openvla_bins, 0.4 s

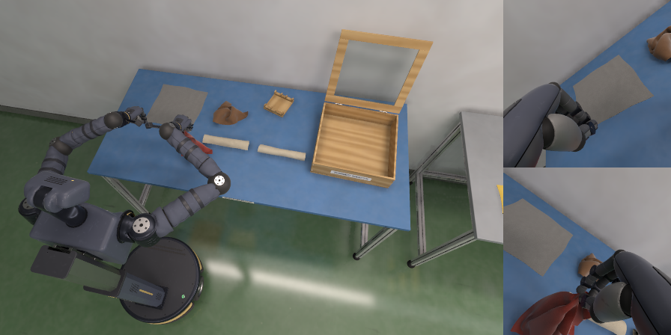R -337 -187 1532, 2 33 94, 23 -92 32, 0, tips 15 45 122, 23 55 125, 3 53 124, -12 49 122, -27 51 109. L -534 -227 1561, 11 35 93, -23 92 -32, 0, tips 22 -50 121, 16 -56 127, 5 -45 122, -12 -51 122, -28 -53 109. Base. Camera 2341, -4 -47 -88

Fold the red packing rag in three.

127 123 121 128 128 127 0 128 128 128 128 128 128 128 128 128 128 128 128 128 128 128 124 131 129 131 133 136 0 128 132 130 128 125 129 128 125 129 128 125 128 128 125 128 128 128 128
